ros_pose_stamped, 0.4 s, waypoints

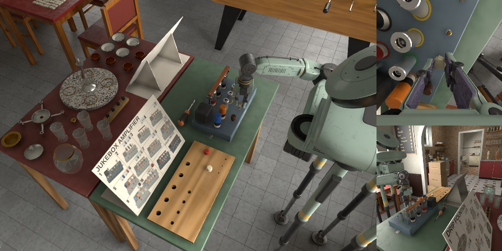R 548 -206 81, 0 0 -100, -94 -34 0, 23. Base. Camera 303 780 1189, 29 -53 -79, -89 -46 -2
pose: {position: {x: 0.5477, y: -0.2059, z: 0.0806}, orientation: {x: -0.819, y: 0.574, z: -0.001, w: 0.001}}
gripper: {position: 0.0226}
base: {forward: 0.0000, left: 0.0000, turn_left: 0.000}

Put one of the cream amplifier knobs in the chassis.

pose: {position: {x: 0.5488, y: -0.2047, z: 0.0759}, orientation: {x: -0.819, y: 0.574, z: -0.001, w: 0.000}}
gripper: {position: 0.0118}
base: {forward: 0.0001, left: 0.0000, turn_left: 0.000}
